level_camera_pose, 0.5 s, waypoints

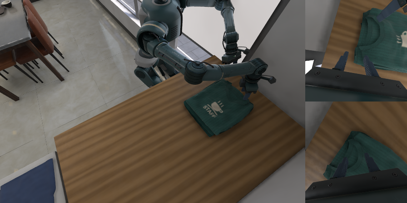R 488 728 462, 17 98 -9, -17 -6 -98, 50. L 463 733 639, 24 87 -42, -86 -1 -52, 46. Base. Camera 849, -5 86 51, 100 6 0
R622682366517598491483494402050 L616683410524587458414499448046 B500500500

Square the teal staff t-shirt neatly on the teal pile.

R616677367522597497517493402067
